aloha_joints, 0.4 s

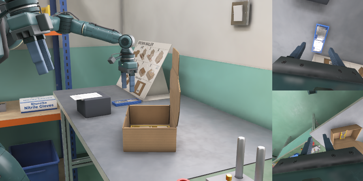R joints 128 52 -104 139 102 -81 84, 326 -162 265, 27 2 -96, -2 100 2, 36. L joints 95 67 -112 79 95 -73 37, 477 475 78, 0 0 -100, -44 90 0, 78. Torso joints 338. Base. Camera 555 -816 358, -3 97 -22, 100 3 -1
[1.665, 1.168, -1.957, 1.372, 1.667, -1.281, 0.642, 0.71, 2.229, 0.910, -1.808, 2.426, 1.785, -1.422, 1.461, 0.33, 0.338, 0.000, 0.000, 0.000]

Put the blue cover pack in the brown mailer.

[1.665, 1.172, -1.956, 1.367, 1.664, -1.283, 0.633, 0.71, 2.231, 0.909, -1.807, 2.425, 1.786, -1.423, 1.461, 0.33, 0.338, 0.000, 0.000, 0.000]
